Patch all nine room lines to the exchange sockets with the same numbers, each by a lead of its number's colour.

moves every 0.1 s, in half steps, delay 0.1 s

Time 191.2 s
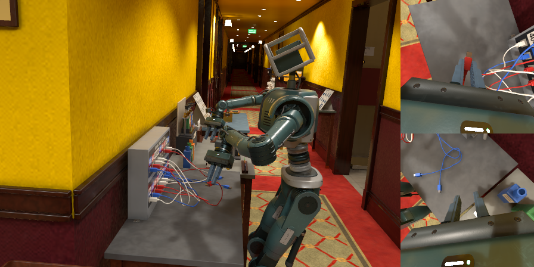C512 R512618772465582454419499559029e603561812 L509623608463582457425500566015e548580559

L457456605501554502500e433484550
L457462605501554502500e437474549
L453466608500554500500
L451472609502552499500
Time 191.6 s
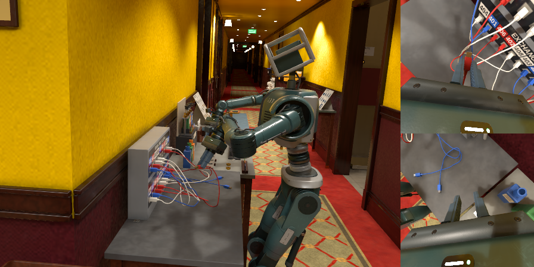C512 R512618772465582454419499559029e603561812 L500615629449582473454500589015e537577567

L447482608502550499500
L444490605500550500500
L440498598500546500500e468492548
L436504584502538501500
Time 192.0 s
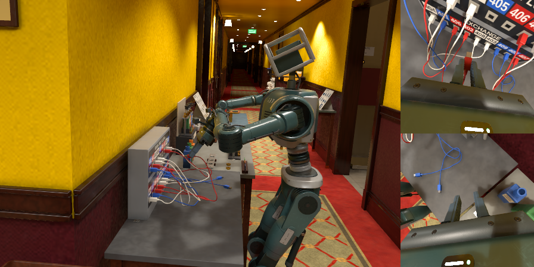C512 R512618772465582454419499559029e604561812 L489611653443582494491501600015e526575580

L432508562502528501500e483512538
L433512541502518499500e488516532
L442512522502508499500e491506521
L456510506e495500512
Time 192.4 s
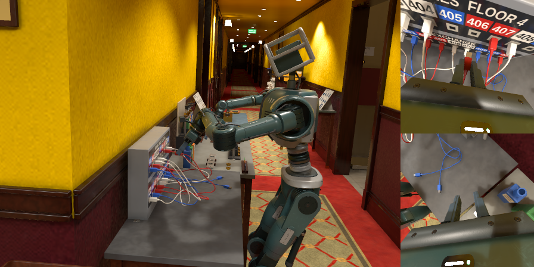C512 R512618772465582454419499559029e603561812 L474613666444582506510500600015e522576589

L475506499501500502500
hold
L499502498
hold
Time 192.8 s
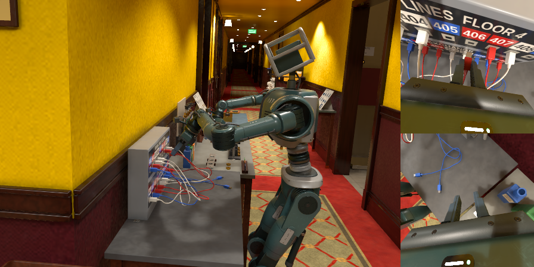C512 R512618772465582454419499559029e604561812 L470614667443582506510500599015e521576591

hold
L490500501
L480500501
L478498504
L482500503
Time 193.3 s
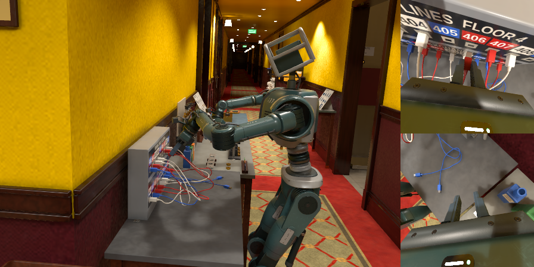C512 R512618772465582454419499559029e604561812 L467614667443582506510500599015e521576592

L485502500
L485504500
L482502501
L478500502
